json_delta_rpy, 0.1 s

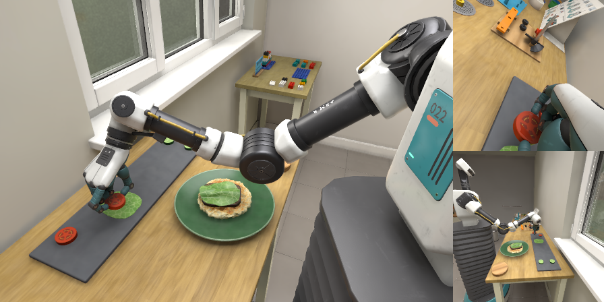R 582 -200 83, 1 1 -100, 46 89 2, 25, tips 16 19 106, 16 75 108, 6 44 70, -10 41 62, -21 39 56. Base. Camera 318 292 582, 1 -82 -57, -100 -2 2

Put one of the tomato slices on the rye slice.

{"arm": {"position": {"x": -20.2, "y": -9.5, "z": 0.9}, "rotation": {"roll": 0.0, "pitch": 0.1, "yaw": 1.6}, "grip": 0.25}}
